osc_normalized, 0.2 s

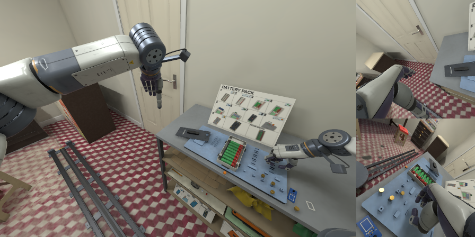R 341 -524 64, -1 -2 -100, 66 75 -2, 6, tips 17 32 106, 18 62 108, 6 43 74, -10 40 66, -21 39 60. L 589 -40 341, 0 0 -100, -100 0 0, 96, tips 15 12 123, 21 -106 124, 4 -106 125, -13 -107 122, -28 -104 102. Base. Camera 135 -20 561, 79 -18 -58, -23 -97 0

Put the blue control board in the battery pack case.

[-0.153, -0.059, -0.002, 0.033, -0.012, 0.394, 0.87, 0.000, 0.000, 0.000, 0.000, 0.000, 0.000, 0.000, 0.000, 0.000, 0.000, 0.000, 0.000, 0.000, 0.000, 0.000, 0.000, 0.000, 0.000, 0.000, 0.000, 0.000, -1.00, 0.000, 0.000, 0.000, 0.000, 0.000, 0.000, 0.000, 0.000, 0.000, 0.000, 0.000, 0.000, 0.000, 0.000, 0.000, 0.000, 0.000, 0.000]
